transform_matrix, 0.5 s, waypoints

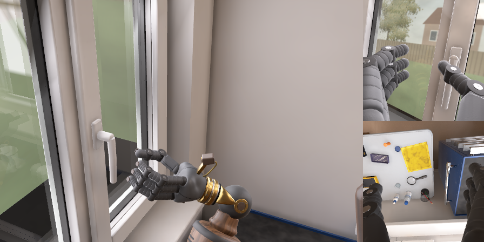R 435 -370 1299, 0 0 -100, 0 100 0, 126, tips 0 -75 145, 23 74 147, 0 74 147, -23 74 147. L 380 524 1468, -42 79 45, 90 42 10, 44, tips 0 32 145, 23 -30 147, 0 -30 147, -23 -30 147. Camera -221 158 1931, 81 37 -46, 42 -91 2
right matrix: -1.000 0.000 0.000 0.435 0.000 1.000 0.000 -0.370 0.000 0.000 -1.000 1.299; gripper: 0.126; thumb: 0.000 -0.075 0.145; index: 0.023 0.074 0.147; middle: 0.000 0.074 0.147; ring: -0.023 0.074 0.147
left matrix: 0.106 0.902 -0.418 0.380 -0.450 0.418 0.789 0.524 0.887 0.105 0.450 1.468; gripper: 0.044; thumb: 0.000 0.032 0.145; index: 0.023 -0.030 0.147; middle: 0.000 -0.030 0.147; ring: -0.023 -0.030 0.147

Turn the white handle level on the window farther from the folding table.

right matrix: -1.000 0.000 0.000 0.435 0.000 1.000 0.000 -0.370 0.000 0.000 -1.000 1.300
left matrix: 0.039 0.983 -0.181 0.425 -0.204 0.185 0.961 0.540 0.978 0.000 0.207 1.445
